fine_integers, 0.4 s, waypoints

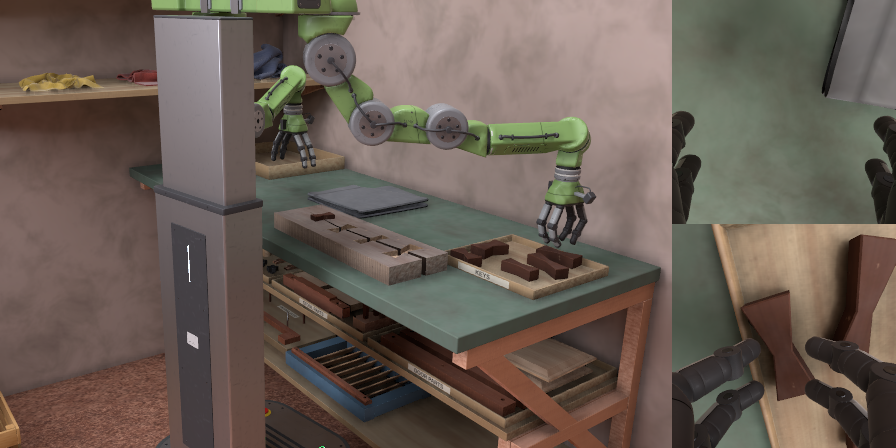R 516 -574 887, 0 0 -100, -95 32 0, 32, tips 18 -24 146, 18 24 147, -18 24 147, -18 -24 147. L 460 336 949, 0 0 -100, 0 -100 0, 126, tips 18 74 147, 18 -74 147, -18 -74 147, -18 74 147. Base. Camera -1056 -1336 1425, 69 67 -29, 70 -71 1
51601,-57386,88747,-18323,25513,25,3201,1828,-2434,14628,1842,2367,14668,-1842,2399,14672,-1842,-2412,14670,45981,33558,94873,-31399,1,18,12610,1843,7401,14657,1842,-7409,14653,-1842,-7409,14653,-1842,7409,14653,0,0,0

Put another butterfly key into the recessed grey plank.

51711,-57452,88458,-21431,22967,-11,3212,1828,-2410,14627,1842,2357,14638,-1842,2388,14641,-1842,-2372,14640,45965,33541,94872,-31410,1,5,12610,1843,7401,14657,1842,-7410,14653,-1842,-7410,14653,-1842,7409,14653,-11,-4,0
